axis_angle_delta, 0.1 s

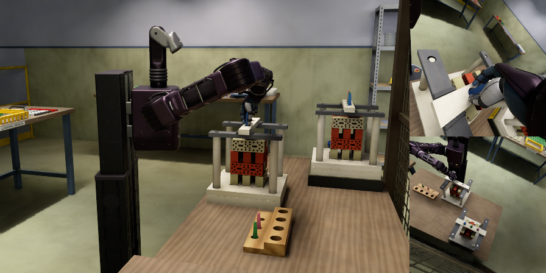R 379 41 308, 0 -1 -100, -28 96 -1, 20, tips 13 24 104, 20 56 105, 5 56 104, -8 35 54, -18 34 48. Base. Camera 241 -1512 586, -1 98 -21, 100 2 0

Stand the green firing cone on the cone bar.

position: 0.0 0.0 1.1; gripper: 2.0; thumb: 0.0 -0.1 0.0; index: 0.0 0.0 0.0; middle: 0.0 0.0 0.0; ring: 0.0 0.0 0.1; little: 0.0 0.0 0.1
base: 0.0 0.0 0.0
